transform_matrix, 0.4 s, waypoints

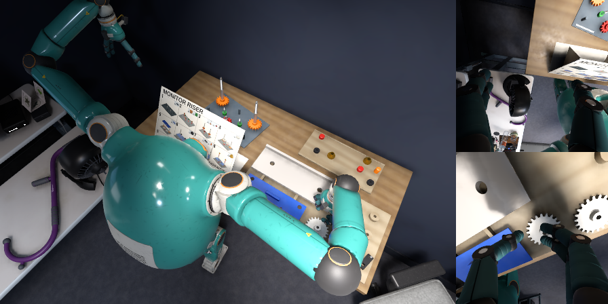R 222 -511 929, 1 1 -100, -55 -83 -1, 27, tips 0 -22 145, 12 21 146, -12 21 147. L 332 410 1216, -1 -1 -100, 0 -100 1, 126, tips 0 75 145, 12 -74 147, -12 -74 147. Base. Camera -222 -386 1876, 46 28 -84, 48 -88 -3
right matrix: 0.835 -0.550 0.006 0.222 -0.550 -0.835 0.013 -0.511 -0.002 -0.014 -1.000 0.929; gripper: 0.027; thumb: 0.000 -0.022 0.145; index: 0.012 0.021 0.146; middle: -0.012 0.021 0.147
left matrix: 1.000 -0.001 -0.008 0.332 -0.001 -1.000 -0.007 0.410 -0.008 0.007 -1.000 1.216; gripper: 0.126; thumb: 0.000 0.075 0.145; index: 0.012 -0.074 0.147; middle: -0.012 -0.074 0.147
base: 0.000 0.000 0.000

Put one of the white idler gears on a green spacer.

right matrix: 0.835 -0.550 0.006 0.186 -0.550 -0.835 0.004 -0.518 0.003 -0.007 -1.000 0.918; gripper: 0.026; thumb: 0.000 -0.022 0.146
left matrix: 1.000 -0.001 -0.008 0.332 -0.001 -1.000 -0.006 0.410 -0.008 0.006 -1.000 1.216
